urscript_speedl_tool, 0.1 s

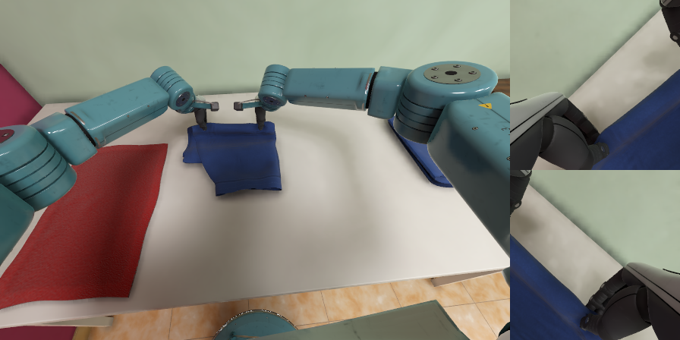R 18 431 526, -3 100 1, -5 -2 100, 1, tips 16 39 124, 20 56 126, 5 55 125. L -165 430 517, 3 100 1, 5 1 -100, 1, tips 18 -42 122, 16 -58 124, 5 -57 124. Base. Head -10 52. Camera 1289, 0 79 62, 100 0 0

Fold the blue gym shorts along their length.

speedl(in_tool([0.002, 0.032, 0.071, 0.12, 0.00, 0.00]), a=5) # right
rq_move(255) # right
set_thumb([0.000, 0.000, 0.000]) # right
set_index([0.000, 0.000, 0.000]) # right
set_middle([0.000, 0.000, 0.000]) # right
speedl(in_tool([-0.006, -0.038, 0.066, -0.05, -0.01, 0.01]), a=5) # left
rq_move(255) # left
set_thumb([0.000, 0.000, 0.000]) # left
set_index([0.000, 0.000, 0.000]) # left
set_middle([0.000, 0.000, 0.000]) # left
set_base([0.000, 0.000, 0.00])
set_head([0.00, 0.00])
